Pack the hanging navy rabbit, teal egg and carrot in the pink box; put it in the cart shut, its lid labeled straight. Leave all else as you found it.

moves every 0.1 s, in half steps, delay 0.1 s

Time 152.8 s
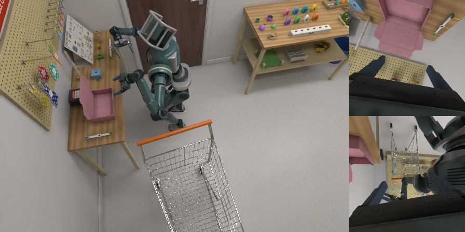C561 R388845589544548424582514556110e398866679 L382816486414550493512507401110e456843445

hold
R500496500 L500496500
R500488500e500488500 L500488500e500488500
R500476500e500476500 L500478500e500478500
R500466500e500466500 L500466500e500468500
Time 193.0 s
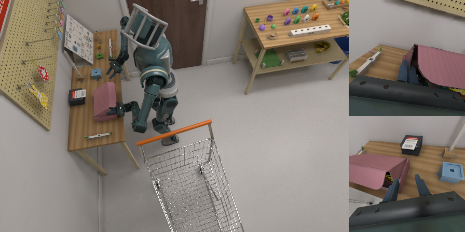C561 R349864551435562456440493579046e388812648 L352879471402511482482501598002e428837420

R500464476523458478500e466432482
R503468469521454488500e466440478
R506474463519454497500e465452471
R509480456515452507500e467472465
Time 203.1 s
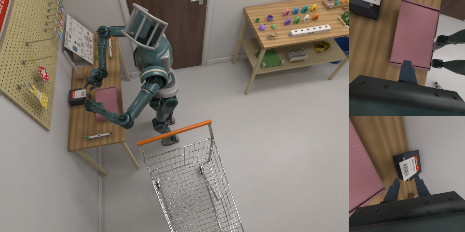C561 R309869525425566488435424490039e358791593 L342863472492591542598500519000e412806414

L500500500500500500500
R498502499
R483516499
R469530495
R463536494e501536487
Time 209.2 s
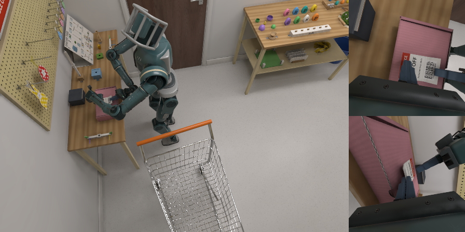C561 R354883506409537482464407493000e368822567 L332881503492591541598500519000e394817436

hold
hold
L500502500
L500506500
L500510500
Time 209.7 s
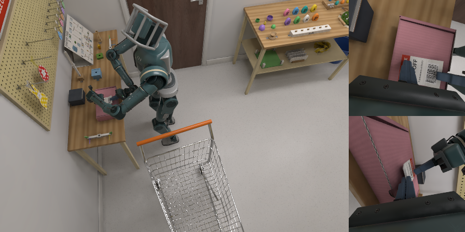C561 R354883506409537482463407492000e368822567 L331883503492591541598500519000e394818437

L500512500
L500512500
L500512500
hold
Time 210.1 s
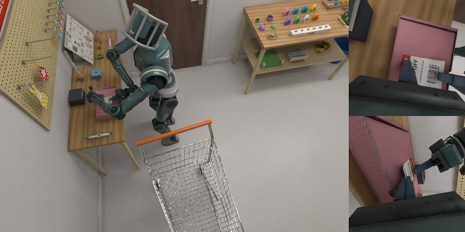C561 R354883506409537482464407492000e368822567 L331884503492591542598500519000e394818437

hold
R501498498500500500509
R501496498 L500514500
R501496498499500497500 L500512500
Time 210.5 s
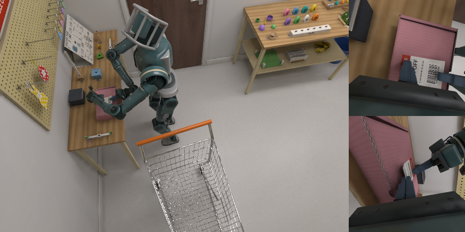C561 R354883506409537482464407492000e368822567 L331884503492591542598500519000e394818437

R500498500
R512500503
R528500506
R542502508
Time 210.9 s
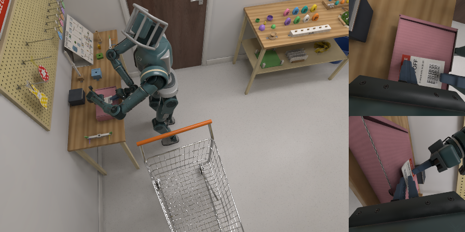C561 R356882506409538482463407493008e368822567 L331884503492591542598500519000e394818437

R552500511
R564500514e520534496
R569504513e529554509
R546524510e535564520
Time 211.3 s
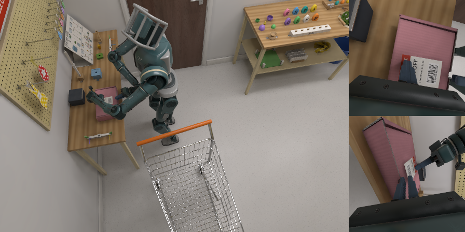C561 R367882508409538482463407493008e371827566 L331884503492591542598500519000e394818437

R517546506e534560526
R490542498e524544529
R476524496e513526525
R479510497e504510515
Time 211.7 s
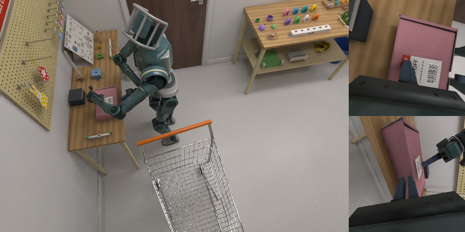C561 R373889509409538482463407493008e377839571 L331884503492591542598500519000e394818437

hold
hold
R498500499
L504512500
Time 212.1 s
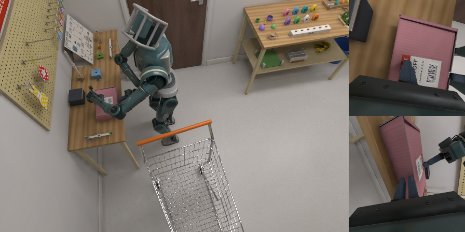C561 R370891509409538482463407493008e378841573 L331884503492591542598500519000e394818437

L520512505
L539510507
L550512510
L551512508
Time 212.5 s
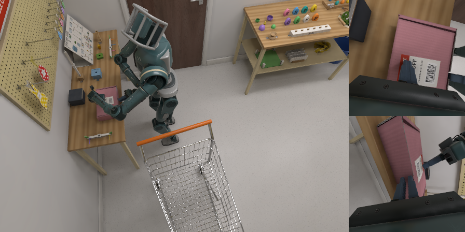C561 R370891509409538482463408493008e378840573 L335884504491590542598501519000e396818435

L553510509
L557510510
L557512510
L552512511
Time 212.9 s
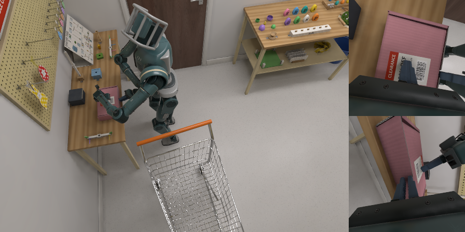C561 R371890509409538482463408493008e378841573 L344884506490591541598502520000e400819430

L554510511
L552510511
L535510505
hold
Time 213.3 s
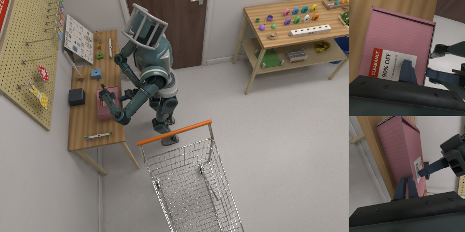C561 R370890509409538482463407493008e378840573 L354885508490591541598502520000e403819427

hold
hold
R513476501e504510511 L498472499499492497500
R526446505e510518522 L487438499499484497540
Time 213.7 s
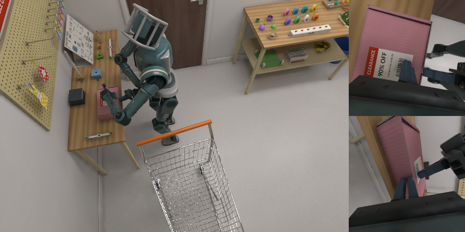C561 R370890509409538482463407493008e378840573 L355885508491591541598501519000e403820427

R521420512499500502500e507516534 L467440496498468499540
R500406520499500506500e502512545 L459472493499454497540
R475424546499502513500e500512572 L451492491499444497540
R457450575496502518540e506512604 L448498489499442497540
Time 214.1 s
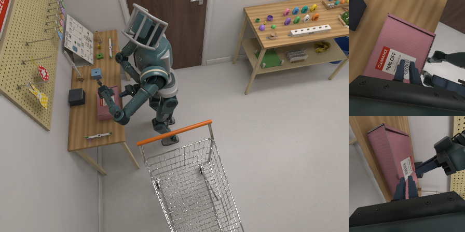C561 R373875511409537482464407493008e379844580 L350875507484591538591499541018e402816426

R445472596496502523540e518512631 L447500491496440498540
R441484607495502526540e534506647 L448500489496440498540
R441490611495502526540e549498649 L450500490498440499540
R441490611497502527540e541476633 L450500488498440499540
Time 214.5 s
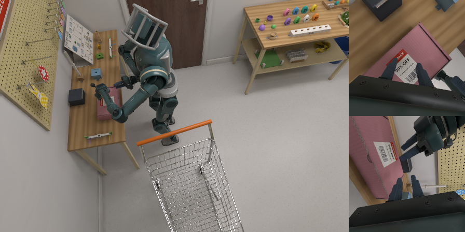C561 R362867530404522482478402496027e383846606 L339875505471592526565499576054e398816431

R441490611497502527540e522452611 L451500487499440497540
R445490602496502524540 L451500487499440497538
R467494564498500514540 L455504488498442499500
R489498524499500506536 L458508490496444498500
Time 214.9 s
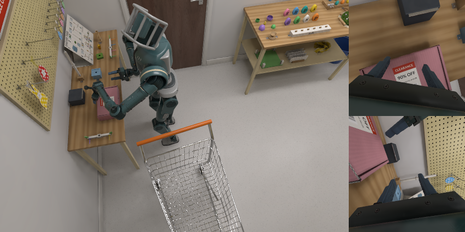C561 R350865553401503483497400500063e389837631 L328874502464593511526499597090e394818438

R499500502 L465516491496450498500
L471526491498458499500e484508539
L483544494500472500500e494514528
L498560499500486500500e502524521
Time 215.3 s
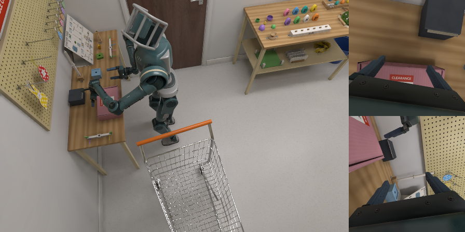C561 R348864556401500483500400500099e389836633 L320878500464593495488500599110e389820447

L521558503500494500500
L537540506
L555520510500502500500
L569514512
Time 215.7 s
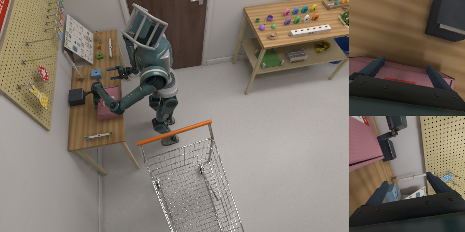C561 R348864556401500483500400500099e389836633 L323888501464593493481500598110e391824449

L572506515500504500500
L565494512e513502475
L530456501
L494414484
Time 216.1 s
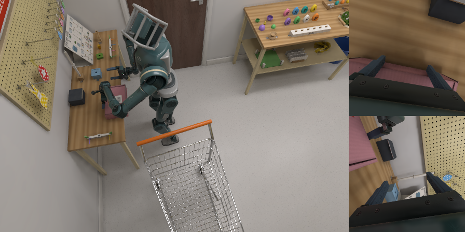C561 R348864556401500483500400500099e389836633 L337889503464593493483500599110e395827444

L495396463498500504500
L515394443499500506500e518448436
L530394430499500508500e532448424
L533394427499500508500e537444427
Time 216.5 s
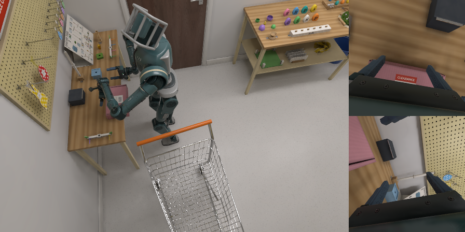C561 R348864556401500483500400500099e389836633 L339869496461592493483500599110e396818435

L533396427499500508500
L533394427499498508500
L533396427499498508500
L531402431497500507500
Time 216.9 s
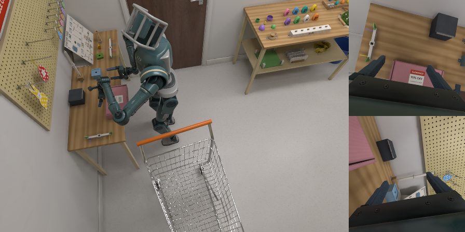C561 R348864556401500483500400500099e389836633 L346846481455589492483500599110e405806420

L520438456498500505500
L507478485
hold
hold
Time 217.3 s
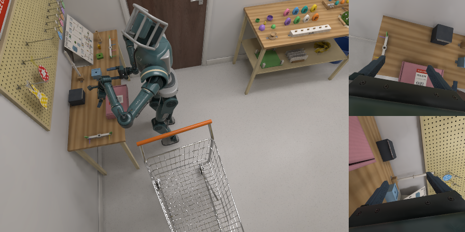C561 R349864556401500483500400500099e389836633 L351833472452587492483500599110e413800412

B499500500
B491500500
B478500500
B463500500
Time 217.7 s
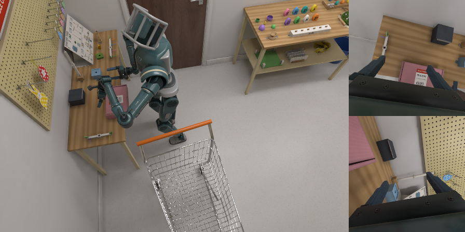C561 R349865556401500483500400500099e391836634 L352833472452587491483500598110e414800413

B451500500
B444500500
B443501500
B448501500
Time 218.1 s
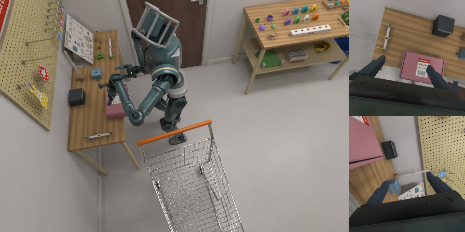C561 R369864560401500483500400500099e410836637 L371833475452587491483500599110e433800416

B457500500
B470500500
B485500500
hold
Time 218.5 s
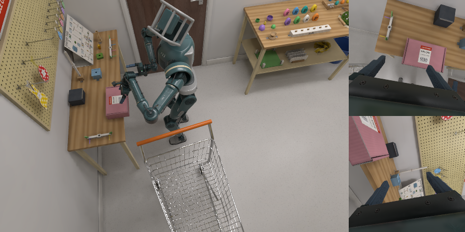C561 R388864563401500483500400500099e429836640 L391833479451587491483500599110e452800419

hold
hold
hold
hold
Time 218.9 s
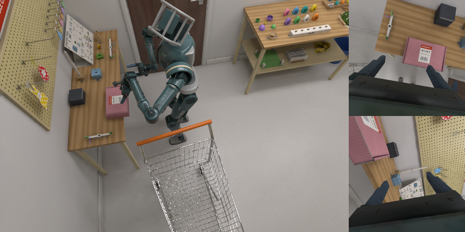C561 R388865563401500483500400500099e429836640 L391833479452587491483500598110e453800419

hold
R506520459
R510542419
R512550400e494562401
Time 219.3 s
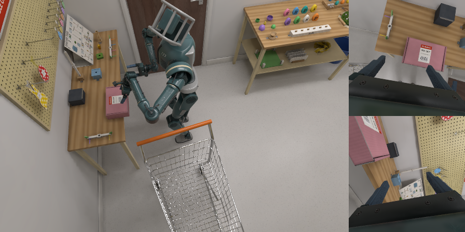C561 R389866560401500483500400500099e429838637 L391833479452587491483500599110e453800419

R514550401e499552401
R515548404e507546402
R514550405e515542404
R512552405e520538402
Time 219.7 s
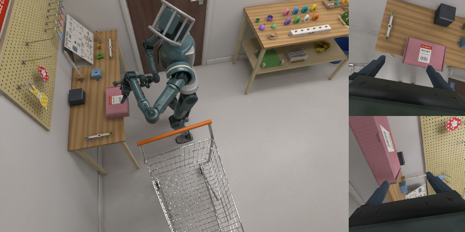C561 R392877539401500484500400500099e429850616 L391833479452587491483500598110e453800419

R512556406e528532399
R512560411501502498500e535526398
R510558419
R507536451501502498500
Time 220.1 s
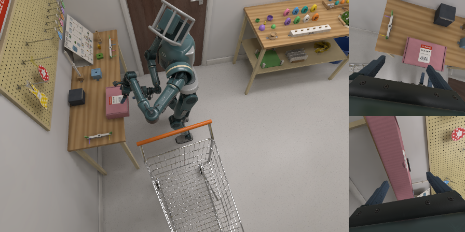C561 R394889519401499485501400500099e435858594 L391833479452587491483500598110e453800419

R501512483
hold
R499500502
hold
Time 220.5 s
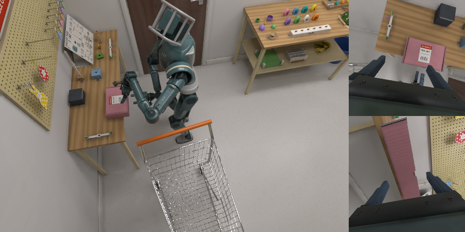C561 R395894512401500486500400500099e439859585 L391833479452587491483500599110e453800419

hold
hold
R498500499
hold
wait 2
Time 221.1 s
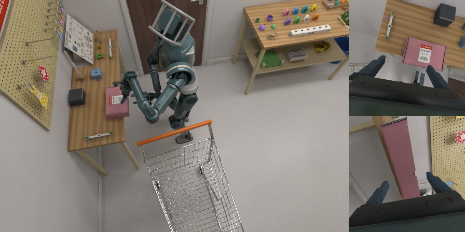C561 R395894512401500486500400500099e439859586 L391833479452587491483500599110e453800419

R469502497
R440502492499498502500
R430500490
R438500492
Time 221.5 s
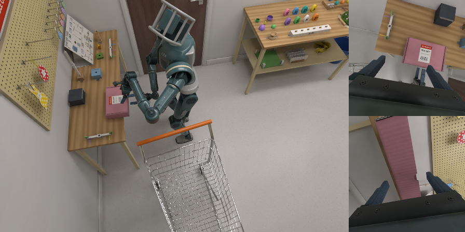C561 R386894511401499485501400500099e437858585 L391833479452587491483500598110e453800419

R463500494
R487500499
hold
R499500502500500500494
hold
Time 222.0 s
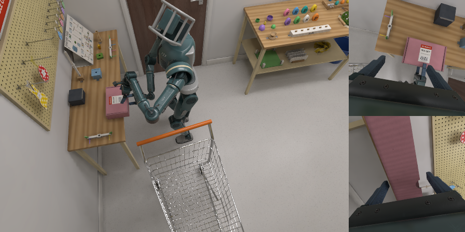C561 R380894510401499485501400500099e435856583 L391833479452587491483500599110e453800419

hold
R502500501500500500494
hold
R500500500500500500494
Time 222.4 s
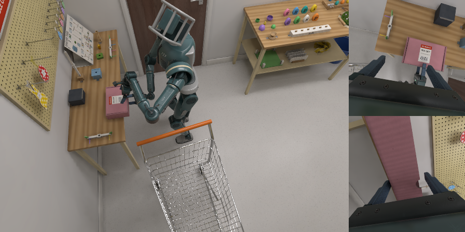C561 R380894510401499485501400500087e435856583 L391833479452587491483500599110e453800419

hold
R500500500500500500494
hold
R501500498500500500494
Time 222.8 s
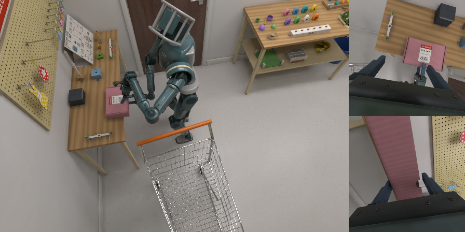C561 R380894510401499485501400500075e435856583 L391833479452587491483500599110e453800419

hold
R500500500500500500494
hold
R500500500500500500494
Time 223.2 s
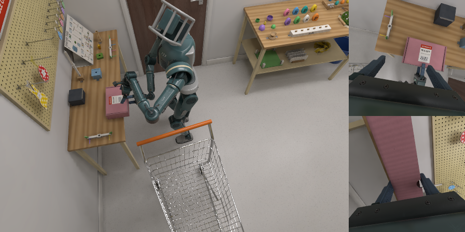C561 R380894510401499485501400500064e435856583 L391833479452587491483500599110e453800419

hold
R500498500
hold
hold
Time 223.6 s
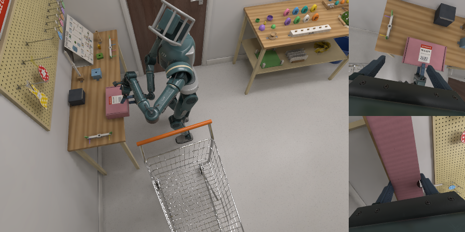C561 R380894510401500485500400500064e435856583 L391833479452587491483500599110e453800419

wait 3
R500498500
hold
hold
R499472502
R498444510e471486531
R493422541e459478562
